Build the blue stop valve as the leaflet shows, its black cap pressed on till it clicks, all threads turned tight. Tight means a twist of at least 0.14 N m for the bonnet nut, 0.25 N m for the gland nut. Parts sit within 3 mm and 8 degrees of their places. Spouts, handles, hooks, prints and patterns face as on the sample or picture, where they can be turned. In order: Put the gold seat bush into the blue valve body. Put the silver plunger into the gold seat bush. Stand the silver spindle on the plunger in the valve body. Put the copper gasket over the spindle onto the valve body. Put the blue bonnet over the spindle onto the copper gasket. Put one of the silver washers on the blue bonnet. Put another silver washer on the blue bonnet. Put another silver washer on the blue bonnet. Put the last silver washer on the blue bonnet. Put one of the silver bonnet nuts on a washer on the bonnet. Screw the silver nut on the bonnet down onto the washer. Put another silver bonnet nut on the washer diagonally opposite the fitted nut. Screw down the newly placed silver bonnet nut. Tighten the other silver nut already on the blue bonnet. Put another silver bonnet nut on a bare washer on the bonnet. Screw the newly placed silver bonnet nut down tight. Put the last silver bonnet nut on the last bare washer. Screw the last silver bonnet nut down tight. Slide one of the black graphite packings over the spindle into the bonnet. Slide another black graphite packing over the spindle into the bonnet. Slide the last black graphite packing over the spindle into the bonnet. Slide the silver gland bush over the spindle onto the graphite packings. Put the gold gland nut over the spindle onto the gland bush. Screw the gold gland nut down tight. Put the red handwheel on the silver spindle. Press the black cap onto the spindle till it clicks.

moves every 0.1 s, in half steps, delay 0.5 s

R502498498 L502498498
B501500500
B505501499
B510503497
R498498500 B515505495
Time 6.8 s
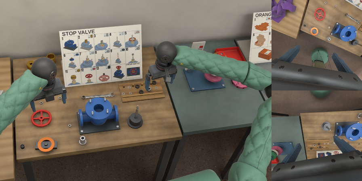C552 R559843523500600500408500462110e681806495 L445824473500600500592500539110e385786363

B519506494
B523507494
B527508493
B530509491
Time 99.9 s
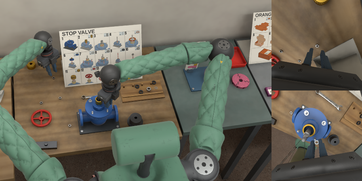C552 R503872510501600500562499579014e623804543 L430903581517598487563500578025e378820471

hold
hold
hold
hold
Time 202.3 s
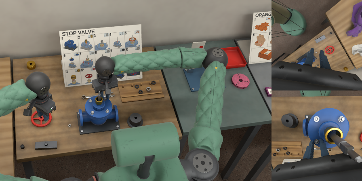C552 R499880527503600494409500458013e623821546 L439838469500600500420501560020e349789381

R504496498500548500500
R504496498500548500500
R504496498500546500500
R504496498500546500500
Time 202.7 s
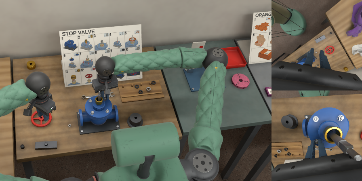C552 R499880527502600493404500471012e623821546 L439838469501600500420501560020e349789381

R504496498500548500500e504498499
R504496498500548500500
R504496498500548500500
R502496498500548500500
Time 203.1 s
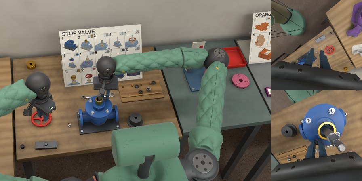C552 R500880527500600493400500504012e625821545 L439838469501600500420501560020e349789381

R502496498500548502500e504498499
R502496498500540502500
R502496498500530500500
R502496498500520500500
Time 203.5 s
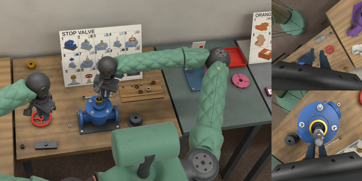C552 R500880527498600493407501537012e626820545 L439838469500600500420501560020e349789381

R502496498500518500500
R502498500500496500500
hold
hold
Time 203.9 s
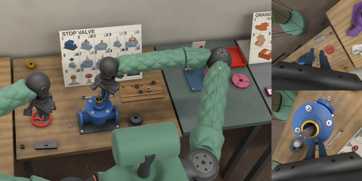C552 R500880527496600494418500557012e627819545 L439838468500600500420501560020e349788381

hold
hold
R502498498500512502500
R502498498500526502500
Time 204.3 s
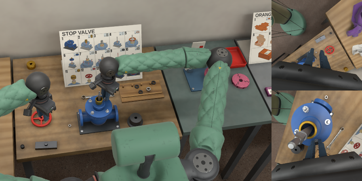C552 R500880527496600494419501559012e627820545 L439838468501600500420501560020e349788381

R502498498500532502500
R502498498500530500500
R502498498500520500500
hold
hold
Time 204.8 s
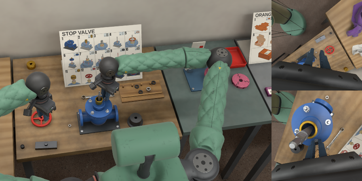C552 R500880527496600494422500562012e627820544 L439838469501600500420501560020e349788381

R502498498500504502510
R502498498500504502508
hold
R502496500
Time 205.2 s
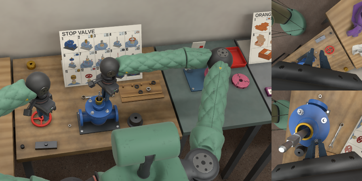C552 R500880527495600495432500574012e628819544 L439838469501600500420501560020e349788381

hold
hold
hold
R502484498 L508502503500496500500
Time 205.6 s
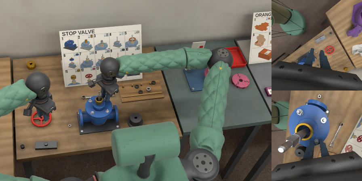C552 R500880527494600495433500575020e628820544 L439838469501600500420501560020e349788381

R504468498 L517510510500490500500
R514458500e507476495 L528518517500484502500
R529456502502500498500e515476492 L538524525502478502500
R549460506e536480485 L551532536502468502500
R566470508502500498500 L560540541502462500500
R586476513502500498500 L569546550504456499500e539448602
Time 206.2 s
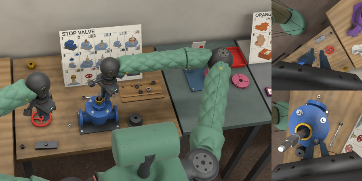C552 R500877527494600495434500575020e628818544 L440839470501600500418501558020e349787383

R599480516502500498500 L573552553504454499500e549446613
R609482516502500498500 L578556557504450501500
R617484515502500498500 L582560558504448499500
R615486515503500496500 L580558558506448499500e571466628
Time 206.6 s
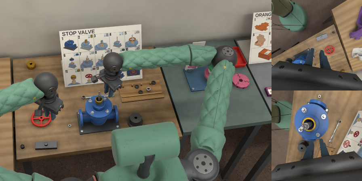C552 R508870529495600496434500575020e637813541 L449846477500600500408499539020e354779397

R604486513 L576554555506450499500e574472620
R592486510501500496500 L569550550506454499500e573480612
R576488508502500498500 L560544545504458498500e565492597
R555490507502500498500 L549536538504466498500
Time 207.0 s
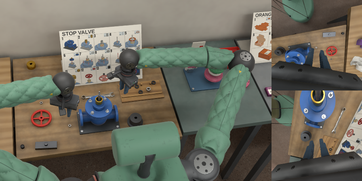C552 R530866532497600498434499575020e658814531 L465859489498600502400498505020e365768421

R537494505502500498500 L540530529504472498500
R518496500 L529520520504480499500
R504496498 L518512512502486500500
L509504505
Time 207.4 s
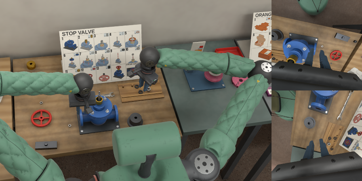C552 R550864535499600499434499575020e675816520 L479870500497600505404499472020e380762442

hold
hold
hold
hold
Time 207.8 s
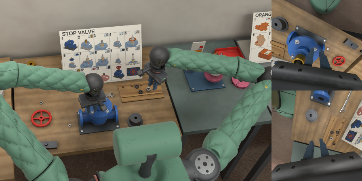C552 R555864536499600500434500575020e679816517 L486875505497600506410500457020e387762452

L498498498
R496498497 L496498497
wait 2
L498498498
hold
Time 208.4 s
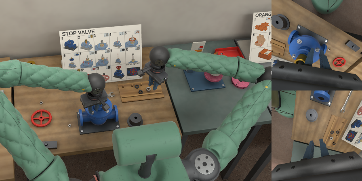C552 R555864536499600500434500575020e679816517 L487875505497600506410500456020e388762453

hold
hold
hold
hold
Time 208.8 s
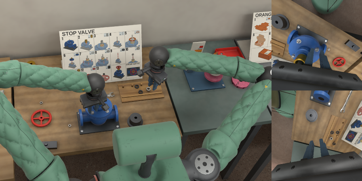C552 R555864536499600500434500575020e679816517 L486875505497600506410500457020e387762452

L498506496
L498514496
L498520496
L498518496
L498510496
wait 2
L500498498500500500486
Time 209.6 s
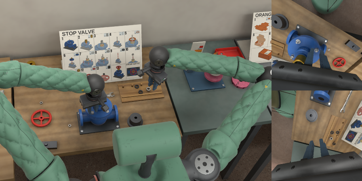C552 R555864536499600500434500575020e679816517 L486878505497600506410500457020e387763453

L500498498500504500500
L498498498502520500500e499508504
L496498497502536500500
L496498497500546500500
L496498497500550500500
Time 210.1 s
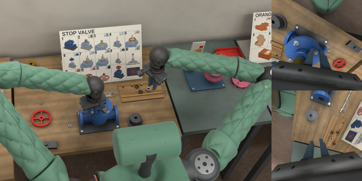C552 R555864536499600500434500575020e679816517 L486880505497600506410500457020e387764454

L496498499500548500500
L496498499500548500500e490520503
L498498498500548500500
L498498498500550500500
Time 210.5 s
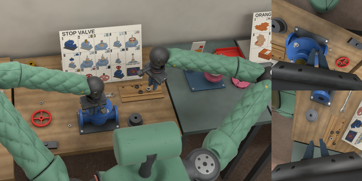C552 R555864536499600500434500575020e679816517 L486880505499600507404500472012e385766454

L498498498500548500500
L498498498500548500500
L498498498502548500500e490518503
L498498498502548500500
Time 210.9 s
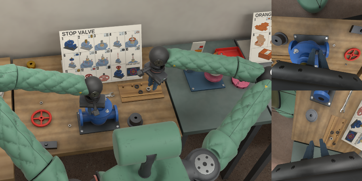C552 R555864536499600500434500575020e679816517 L486880505501600507400501506012e382769453

L498496498500548500500
L498496498500548500500
L498498498500548500500
L500498498502548500500e493518505
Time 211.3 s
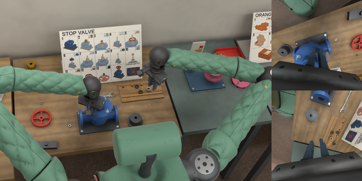C552 R555864536499600500434500575020e679816517 L485880505503600506408501540012e380773452

L500498498502548500500
L500498498500548500500
L499496496500548500500
L499496496500546500500e495520507
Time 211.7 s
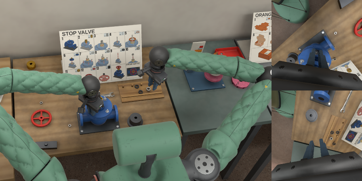C552 R555864536499600500434500575020e679816517 L485880505505600504430501571012e377777452

L499496496500536500500
L499496496500526500500
L499496496500518498500
L499496496500516498500
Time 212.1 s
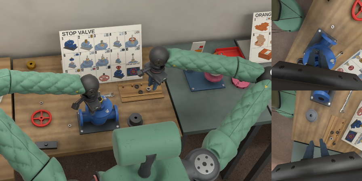C552 R555864536499600500434500575020e679816517 L485880505506600503454500589012e376780452

L499496496500516500500
L499496496500518500500
L500498498500496500500
hold
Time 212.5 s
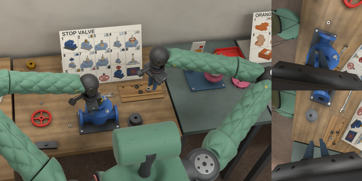C552 R555864536499600500434500575020e679816517 L485880506507600502475500597012e375782452

hold
hold
hold
L500498498500512500500
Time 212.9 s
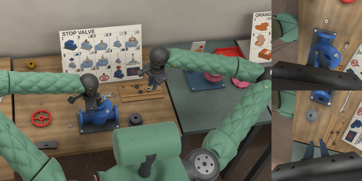C552 R555864536499600500434500575020e679816517 L485880506507600501485500599012e374783452

L500498498500524500500
L500498498500532500500e499512508
L500498498500532500500
hold
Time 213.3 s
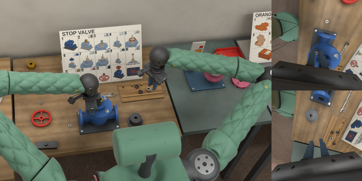C552 R555864536499600500434500575020e679816517 L485880506507600501481500598012e375783452

L499498496502510500500
hold
hold
L499498496500502498510
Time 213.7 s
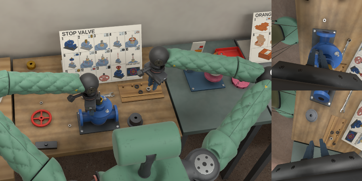C552 R555864536499600500434500575020e679816517 L485880506507600500500500600012e374784453

L499498496500502500508
L499498496500502500500
L500498498
hold
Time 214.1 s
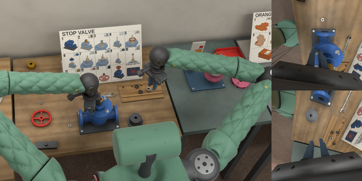C552 R555864536499600500434500575020e679816517 L485880506507600500501500600012e374784453

hold
hold
R491496489504506501505 L500484498
R479496480508514503500 L498468496
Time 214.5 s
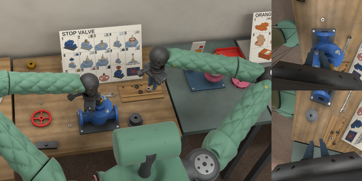C552 R555864536499600500434500575020e679816517 L485880506507600500502500600020e374784453

R461496467511524505500 L483460496500498500500
R446496455515530504500 L465464494500496500500e475496465
R428496443519540508500 L438480492500494500500e461508449
R417496436522546511500 L418502490500492500505e452522440
R404496430522554517500 L398518489500492500500e442538427
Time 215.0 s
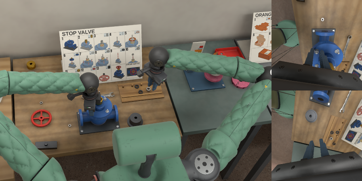C552 R553864535499600503437497578025e678816518 L485877506507600500502500600020e374783452

R396494431525558523500 L388528492500492500500e441546421
R391494435528562529500 L383534501500490500500e444554423
R390494442528564531500 L385538513500488500500e455552435
R389492452527564537500 L391538532500488502500e468542456
